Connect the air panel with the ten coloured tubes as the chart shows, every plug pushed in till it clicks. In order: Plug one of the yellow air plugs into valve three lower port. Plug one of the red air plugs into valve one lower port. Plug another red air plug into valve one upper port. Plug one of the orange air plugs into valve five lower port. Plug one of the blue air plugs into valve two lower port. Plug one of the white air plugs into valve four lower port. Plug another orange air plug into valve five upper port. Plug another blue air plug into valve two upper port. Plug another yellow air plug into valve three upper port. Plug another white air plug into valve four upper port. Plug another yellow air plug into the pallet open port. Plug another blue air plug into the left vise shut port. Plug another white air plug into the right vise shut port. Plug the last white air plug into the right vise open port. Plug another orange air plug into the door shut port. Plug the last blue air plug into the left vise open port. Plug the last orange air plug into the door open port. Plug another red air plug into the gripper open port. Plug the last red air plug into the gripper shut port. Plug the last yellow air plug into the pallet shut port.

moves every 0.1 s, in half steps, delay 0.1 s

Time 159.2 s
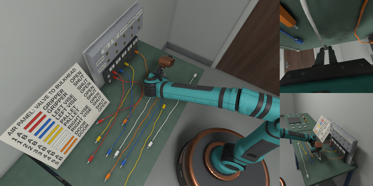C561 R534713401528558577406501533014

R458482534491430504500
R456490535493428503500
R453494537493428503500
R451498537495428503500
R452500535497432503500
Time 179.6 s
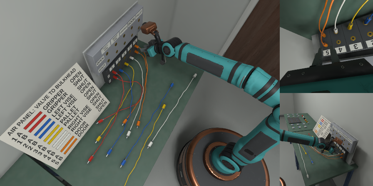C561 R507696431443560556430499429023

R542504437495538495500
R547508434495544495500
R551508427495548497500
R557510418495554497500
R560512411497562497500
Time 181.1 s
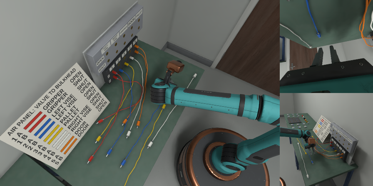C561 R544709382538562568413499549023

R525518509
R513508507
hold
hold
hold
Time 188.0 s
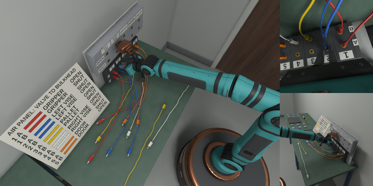C561 R473702406431557545445500417014

hold
R486496507
R491496504
R498498500
hold
R498496500
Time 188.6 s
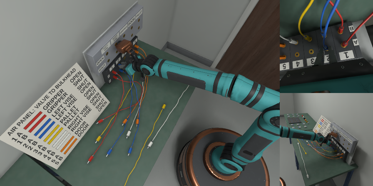C561 R473702406431556545445500417014

hold
hold
R502496498500500500500
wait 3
R502496498500500500510
R502496498500500500509
hold
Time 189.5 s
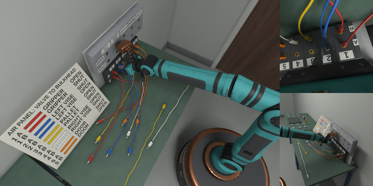C561 R473702406431557545445500417024

hold
R502492498502500502500
R508478493
R518468483500504502500
R533466468498512500500
R545474452497522497500
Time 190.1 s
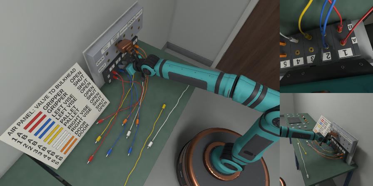C561 R475699404431556546444499417023

R553486442497530495500
R554496438497536495500
R557502435495540495500
R568506421495550495500
R580510405493560494500
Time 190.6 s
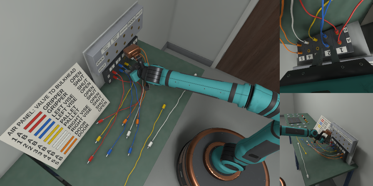C561 R487697391447560560425499434023

R588512394495566497500
R591516393495570497500
R590520395497572497500
R588524396497572497500
R587526398497572497500
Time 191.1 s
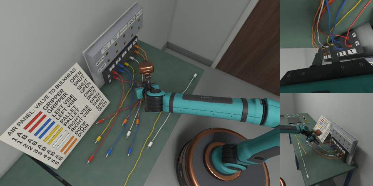C561 R506701367484563576402498481023

R587524400497570497500
R583526408499568496500
R580528421499564496500
R573532446499554496500
R568532472497542497500
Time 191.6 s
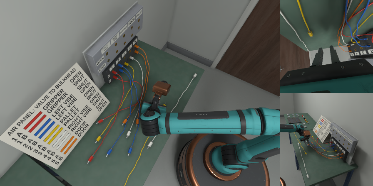C561 R525707347524562574406498533023

R550528494497528497500
R533520507
R518512510
hold
hold
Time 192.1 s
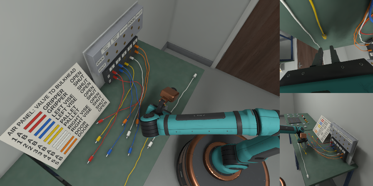C561 R533712346537563569412499547023

hold
R505516505505500497500
R510536512510500494500
R511552517512498492500
R511552517511498494500
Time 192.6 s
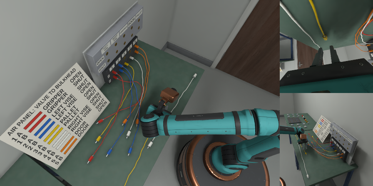C561 R534716348538560571412500547023

R508544510
R505532505504500499500
R504516501
R504506501500500500477
hold
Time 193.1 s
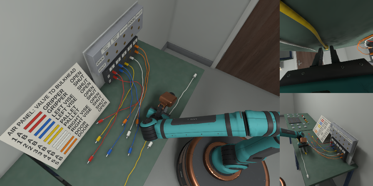C561 R535724349539555574412500547021

R502498500
hold
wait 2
R501472504500496500500
R496446509500492500500
R485422530498476502500
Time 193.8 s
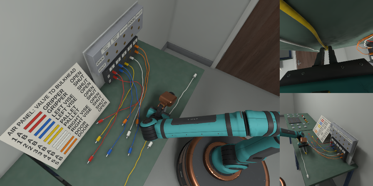C561 R535721350538555574411501545014

R471418551495460503500
R460432571495446503500
R452448582495436503500
R448464587495432503500
R446470589495430503500
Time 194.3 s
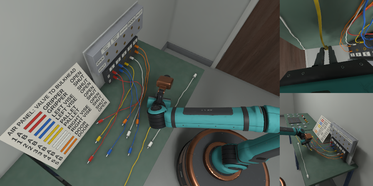C561 R525707365506560580400501506014

R446476591495430503500
R444478590497430503500
R441480594499430504500
R439482593501432504500
R442486588503438505500
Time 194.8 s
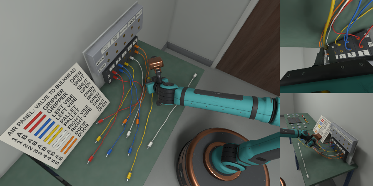C561 R512703386464562570411500454014

R449488577503448505500
R452490569505454505500
R456492562505462505500
R457494558505466505500
R458494554505472505500
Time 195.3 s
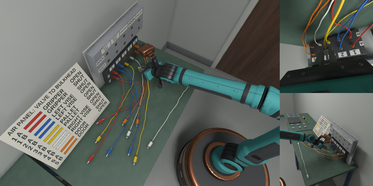C561 R500701402440559554433500426014

R458496554505476507500
R457498548505480505500
R456502544503484505500
R460502532502490502500
R468502524
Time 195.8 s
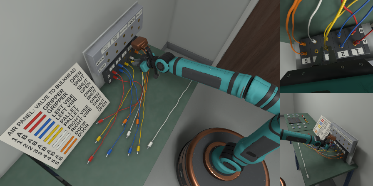C561 R490702413431556546445500417014

R479500512
hold
hold
R502498498
hold
hold
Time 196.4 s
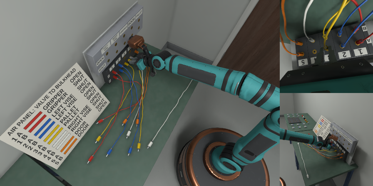C561 R487702415431556545445500416014

R493496505502498500500
R484496509502496500500
R479496512
R481498510
R488496508
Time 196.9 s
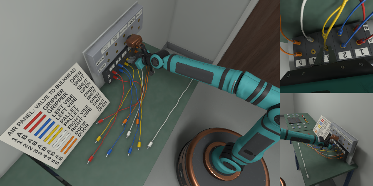C561 R484702417430556545447500415014

R493496505
hold
R498496502
hold
hold
